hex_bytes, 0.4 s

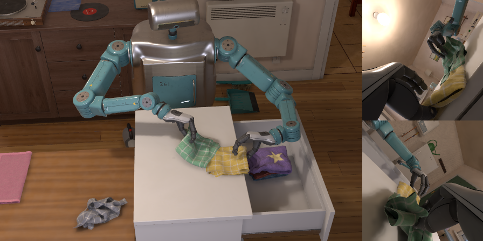R 17 1328 1454, 36 85 -38, 84 -47 -27, 0, tips 14 36 126, 21 49 125, 3 49 126. L 203 1349 1381, -64 65 -41, 71 71 3, 38, tips 15 -20 124, 21 -73 125, 4 -73 125. Base. Camera 1600, -1 65 76, 100 2 0

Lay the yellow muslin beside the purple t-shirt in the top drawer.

800800800800800800FEA80080080080080080080080080080083280A800800800BF68017C78017FF84B80080184B800800800800
